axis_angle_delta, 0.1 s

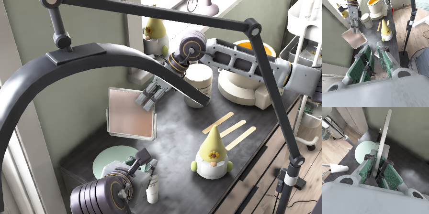R 776 -171 202, 41 46 -79, 41 -87 -29, 8. L 553 115 328, 24 -78 -58, -97 -21 -12, 18. Camera 161 559 1064, 44 -58 -68, -80 -59 -2

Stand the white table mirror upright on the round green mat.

right position: -0.2 2.1 0.6; rotation: 0.02 -0.06 1.00 7.0; gripper: 0.0
left position: 3.1 -2.7 -3.5; rotation: 0.19 0.25 0.95 8.5; gripper: 0.0
